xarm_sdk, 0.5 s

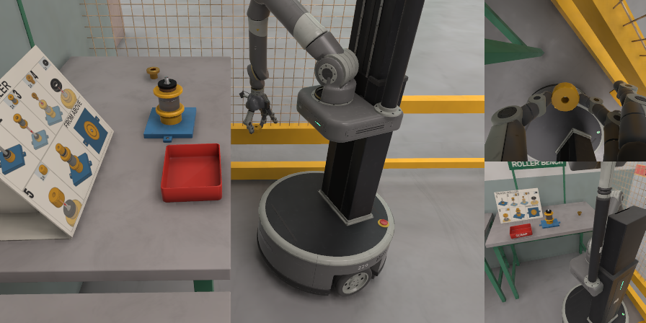R 170 -404 503, -1 0 -100, -91 -42 0, 44, tips 0 -35 175, 30 96 176, 0 32 178, -30 105 172. Camera 850 1088 1490, -31 -75 -59, -93 37 1
arm.set_servo_cartesian([169.9, -403.8, 503.5, 179.7, 0.4, -65.1])
arm.set_gripper_position(248)
arm.move_thumb(0.0, -35.3, 175.3)
arm.move_index(30.3, 95.7, 176.0)
arm.move_middle(0.0, 32.5, 177.7)
arm.move_ring(-30.3, 104.9, 172.3)

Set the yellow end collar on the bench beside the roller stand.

arm.set_servo_cartesian([170.1, -403.9, 551.0, 179.8, 0.4, -65.1])
arm.set_gripper_position(168)
arm.move_thumb(0.0, -12.2, 168.3)
arm.move_index(30.3, 95.3, 176.2)
arm.move_middle(0.0, -1.9, 165.3)
arm.move_ring(-30.3, 108.8, 169.3)
